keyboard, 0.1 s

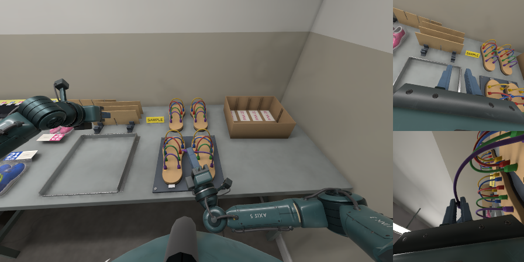R -22 396 342, -35 -27 89, -8 96 27, 11. L -344 323 455, 2 60 80, 100 -5 2, 31. Base. Camera 540, 0 66 75, 100 0 0

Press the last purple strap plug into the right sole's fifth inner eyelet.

R> a1 f7 s3 l9 x11
